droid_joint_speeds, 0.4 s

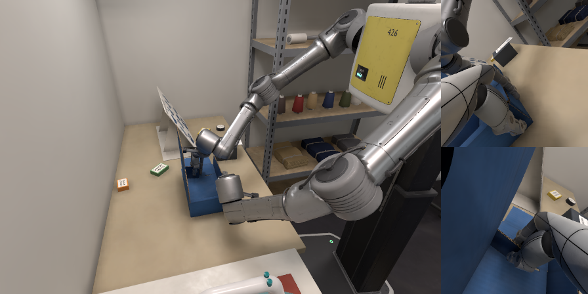R joints 50 17 -76 57 31 -84 146, 703 -168 35, 15 12 -98, 15 -98 -9, 0, tips 18 45 133, 25 60 137, 7 58 134, -11 49 130. L joints 49 31 -88 60 -39 32 76, 570 18 40, 6 -20 -98, 5 98 -20, 87, tips 13 -18 135, 24 -76 136, 4 -165 110, -12 -80 133. Torso joints 914. Base. Camera 643 725 700, -6 -86 -51, -100 7 0

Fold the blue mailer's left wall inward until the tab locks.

[0.00, 0.00, 0.00, 0.00, 0.00, 0.00, 0.00, 1.00, 0.000, 0.000, 0.000, 0.000, 0.000, 0.000, 0.000, 0.000, 0.000, 0.000, 0.000, 0.000, 0.00, 0.00, 0.00, 0.00, 0.00, 0.00, 0.00, 0.34, 0.000, 0.000, 0.000, 0.005, 0.015, 0.000, 0.000, 0.000, 0.000, -0.003, 0.050, -0.016, 0.000, 0.000, 0.000, 0.000]
